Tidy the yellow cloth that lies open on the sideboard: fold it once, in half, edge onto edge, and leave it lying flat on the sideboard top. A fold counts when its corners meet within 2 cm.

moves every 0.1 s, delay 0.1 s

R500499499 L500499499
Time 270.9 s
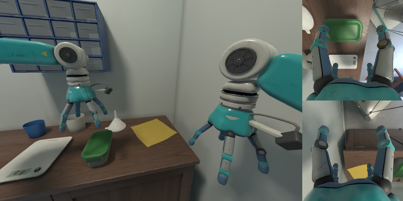C518 R542551304499600500417499555126t500427623i572500623m500572623r428500623e575524244 L440545338500600500584500445126t500573623i573500623m500427623r427500623e373489309

Lt500493503i496500502m500504502r504500502
Lt500469509i483500506m500517506r517500506
Lt500442506i464500509m500536509r536500509
Lt500424491i455500506m500545506r545500506
Lt500435480i459500502m500541502r541500502
Li474500499m500526499r526500499
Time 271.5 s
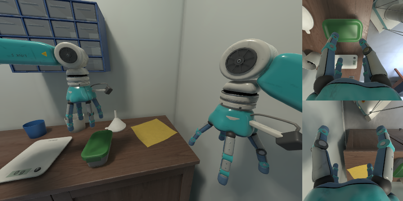C518 R542551304499600500417499555126t500427623i572500623m500572623r428500623e575524244 L440545338500600500584500445048t500517631i544500632m500456632r456500632e373489309

Li492500499m500508499r508500499
Lt500498498i497500499m500504499r503500499
Lt500501500i495500493m500507493r505500493
Lt500510506i493500479m500509477r507500479
Lt500512506i499500465m500505465r501500465
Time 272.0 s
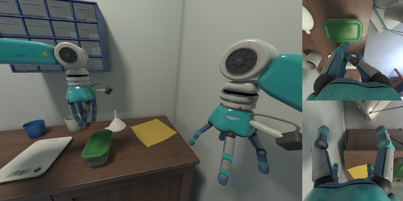C518 R542551304499600500417499555126t500427623i572500623m500572623r428500623e575524244 L440545338500600500584500445000t500483615i518500630m500478630r482500630e373489309

Lt500513507i505500470m500502466r495500470
Li508500481m500504476r492500481
Li503500492m500498489r497500492
Lt500504501i503500496r497500496
Lt500503500m500500499
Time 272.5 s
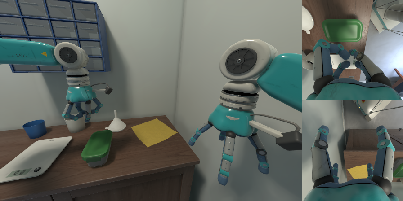C518 R542551304499600500417499555126t500427623i572500623m500572623r428500623e575524244 L440545338500600500584500445001t500496622i517500593m500482593r483500593e373489309

Lt500509502m500507502
Lt500514504i501500500r499500500
Lt500514503m500507502
Lt500514502m500507501
Lt500514501m500507501
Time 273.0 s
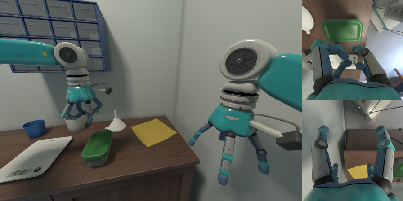C518 R542551304499600500417499555126t500427623i572500623m500572623r428500623e575524244 L440545338500600500584500445009t500510626i519500591m500488594r481500591e373489309

Lt500514501m500507501
Lt500510500m500507501
Lt500504499m500507500
Lt500500498m500507500
Lt500498498m500507500
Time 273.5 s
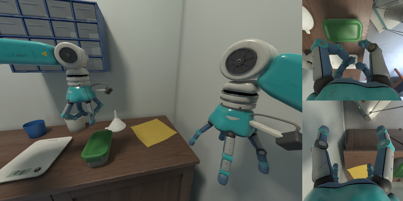C518 R542551304499600500417499555126t500427623i572500623m500572623r428500623e575524244 L440545338500600500584500445016t500527626i519500591m500497596r481500591e373489309

Lt500497498m500506500
Lt500496497m500504502
Lt500496497m500502503
Lt500496497m500500504
L499498500t500496497m500499505
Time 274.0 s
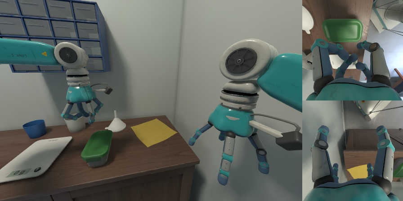C518 R542551304499600500417499555126t500427623i572500623m500572623r428500623e575524244 L440545338500600500584500445003t500522622i519500591m500505599r481500591e373489309

L499497499m500499505
Lt500499500m500498505
Lt500501501m500498505
Lm500498505
Lm500498505
L502499501m500497505
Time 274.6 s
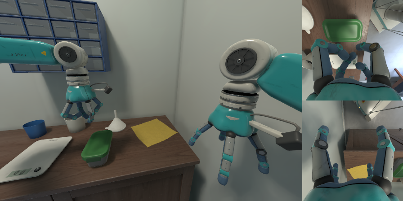C518 R542551304499600500417499555126t500427623i572500623m500572623r428500623e575524244 L440545338500600500584500445004t500519620i519500591m500502608r481500591e373488309

L512499506500502500500m500497505
L523499512500505500500m500497505
L531499518500507500500m500497505
L537499521500507500500m500496504
L541499522500507500500m500496504
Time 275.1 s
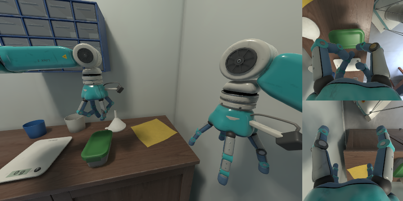C518 R542551304499600500417499555126t500427623i572500623m500572623r428500623e575524244 L451545344500600500579500439009t500519620i519500591m500497616r481500591e381496316

L544499523500508500500m500496504
L545499524501509500500m500496504
L545499525501509500500m500496504e546502522
L545499525500508500500e547497520
L545499525500509499500
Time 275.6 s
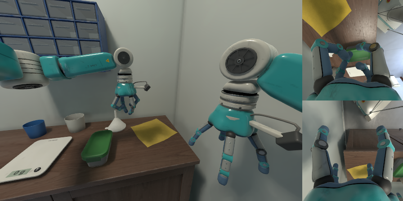C518 R542551304499600500417499555126t500427623i572500623m500572623r428500623e575524244 L475545358499600500569500427015t500519620i519500591m500491622r481500591e406503330

L545499524501509499500
L544499524501509500500
L541499523501510500500
L537499521501510500500
L531499517500510500500
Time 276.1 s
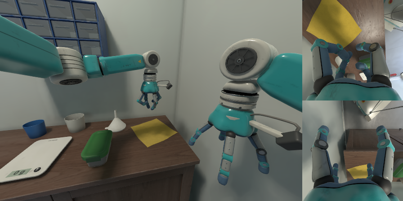C518 R542551304499600500417499555126t500427623i572500623m500572623r428500623e575524244 L499545371500600500555500416016t500519620i519500591m500490623r481500591e433501337

L524499513500509499500
L512499507
hold
hold
hold
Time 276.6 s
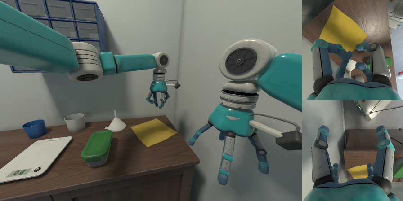C518 R542551304499600500417499555126t500427623i572500623m500572623r428500623e575524244 L508546376500600500546500411016t500519620i519500591m500490623r481500591e447498337

hold
R499503500e501503500 L500503499e500502501
R499510500e503510501 L499511499e499505502
R500518499e503517501 L499518499e498510503
R500523499e503521500 L500523499e499513503
